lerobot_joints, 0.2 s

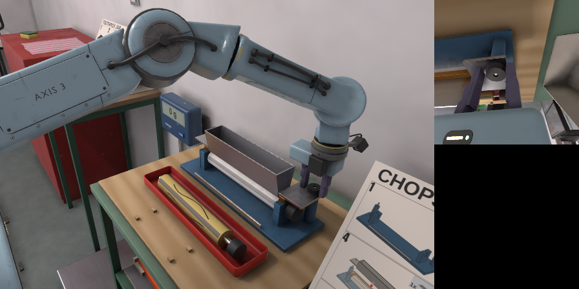R joints 4 68 -30 53 9 77 123, 723 -186 116, 0 0 -100, 9 -100 0, 35. Torso joints 579. Base. Camera 213 -495 533, 53 69 -49, 79 -61 1
{"j1.pos": 4.2, "j2.pos": 67.8, "j3.pos": -29.7, "j4.pos": 53.1, "j5.pos": 8.5, "j6.pos": 77.0, "j7.pos": 123.2, "grip.pos": 48, "t1.pos": 579.2, "forward.pos": 0.0, "left.pos": 0.0, "turn_left.pos": 0.0}

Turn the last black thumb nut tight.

{"j1.pos": 6.7, "j2.pos": 68.0, "j3.pos": -23.4, "j4.pos": 50.1, "j5.pos": 2.0, "j6.pos": 77.3, "j7.pos": 98.9, "grip.pos": 48, "t1.pos": 579.2, "forward.pos": 0.0, "left.pos": 0.0, "turn_left.pos": 0.0}
